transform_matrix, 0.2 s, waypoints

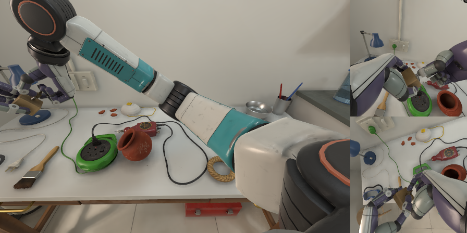R 618 -38 1034, 31 79 -53, 28 -61 -75, 0, tips 16 36 104, 22 60 105, 7 32 70, -8 28 65, -17 31 57. L 627 -18 1023, -23 -68 -70, -94 33 -2, 39, tips 16 -18 122, 21 -73 123, 4 -72 123, -12 -65 119, -28 -67 108. Camera 140 -63 1201, 57 -59 -58, -72 -70 0
right matrix: 0.909 0.277 0.310 0.618 -0.085 -0.606 0.791 -0.038 0.407 -0.745 -0.528 1.034; gripper: 0.000; thumb: 0.016 0.036 0.104; index: 0.022 0.060 0.105; middle: 0.007 0.032 0.070; ring: -0.008 0.028 0.065; little: -0.017 0.031 0.057
left matrix: -0.245 -0.943 -0.226 0.627 -0.653 0.333 -0.680 -0.018 0.717 -0.019 -0.697 1.023; gripper: 0.039; thumb: 0.016 -0.018 0.122; index: 0.021 -0.073 0.123; middle: 0.004 -0.072 0.123; ring: -0.012 -0.065 0.119; little: -0.028 -0.067 0.108

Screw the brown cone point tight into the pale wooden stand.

right matrix: 0.909 0.278 0.310 0.618 -0.084 -0.606 0.791 -0.037 0.407 -0.745 -0.528 1.035; gripper: 0.005; thumb: 0.017 0.027 0.105; index: 0.021 0.067 0.106; middle: 0.007 0.033 0.077; ring: -0.008 0.029 0.068; little: -0.017 0.031 0.060
left matrix: -0.246 -0.943 -0.226 0.626 -0.653 0.333 -0.680 -0.017 0.716 -0.020 -0.697 1.024; gripper: 0.024; thumb: 0.019 -0.056 0.108; index: 0.021 -0.049 0.117; middle: 0.005 -0.057 0.118; little: -0.028 -0.066 0.108
